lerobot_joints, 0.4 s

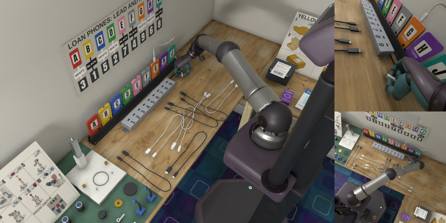R joints 24 85 -16 34 -122 -71 78, 678 -207 2, -7 5 -100, 60 80 0, 0, tips 18 34 107, 19 53 108, 7 43 67, -10 40 59, -21 40 54. Torso joints 684. Base. Camera -126 756 1168, 45 -47 -76, -72 -69 0
{"j1.pos": 24.3, "j2.pos": 85.0, "j3.pos": -15.8, "j4.pos": 33.9, "j5.pos": -122.2, "j6.pos": -70.7, "j7.pos": 77.7, "grip.pos": 0, "thumb_x.pos": 17.7, "thumb_y.pos": 33.9, "thumb_z.pos": 106.6, "index_x.pos": 18.9, "index_y.pos": 52.7, "index_z.pos": 108.0, "middle_x.pos": 6.6, "middle_y.pos": 43.2, "middle_z.pos": 66.8, "ring_x.pos": -9.6, "ring_y.pos": 40.3, "ring_z.pos": 59.1, "little_x.pos": -20.9, "little_y.pos": 40.1, "little_z.pos": 53.8, "t1.pos": 684.3, "forward.pos": 0.0, "left.pos": 0.0, "turn_left.pos": 0.0}

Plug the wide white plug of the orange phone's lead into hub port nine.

{"j1.pos": 24.2, "j2.pos": 84.4, "j3.pos": -15.9, "j4.pos": 34.5, "j5.pos": -122.2, "j6.pos": -70.9, "j7.pos": 77.7, "grip.pos": 0, "thumb_x.pos": 18.4, "thumb_y.pos": 40.1, "thumb_z.pos": 102.4, "index_x.pos": 21.0, "index_y.pos": 43.2, "index_z.pos": 102.2, "middle_x.pos": 6.6, "middle_y.pos": 43.2, "middle_z.pos": 64.3, "ring_x.pos": -10.0, "ring_y.pos": 41.7, "ring_z.pos": 56.4, "little_x.pos": -21.0, "little_y.pos": 40.8, "little_z.pos": 51.8, "t1.pos": 684.2, "forward.pos": 0.0, "left.pos": 0.0, "turn_left.pos": 0.0}
